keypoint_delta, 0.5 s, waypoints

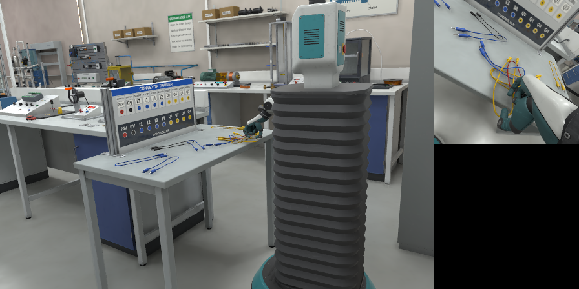R 165 460 1892, -9 99 -11, -81 0 58, 18, tips 17 24 106, 17 70 108, 6 44 74, -10 40 65, -21 39 60. Base. Camera 1256, -1 25 97, 100 6 0

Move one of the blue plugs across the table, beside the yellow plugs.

R488455509503500498496500503t500499500i500500500m500500500r500500501l500500500
